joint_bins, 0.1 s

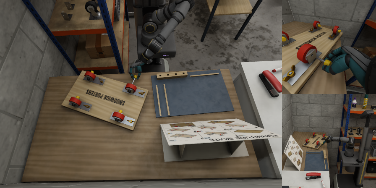R joints -85 51 -100 129 24 32 95, 453 -104 59, 60 -7 -80, -24 -97 -9, 11, tips 13 27 104, 20 52 105, 5 50 105. Torso joints 411. Base. Camera 973 -34 890, -44 -4 -90, 1 100 -5

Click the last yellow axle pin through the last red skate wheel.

126 135 131 133 130 117 131 0 128 128 128 128 128 128 128 128 128 128 128 128 128
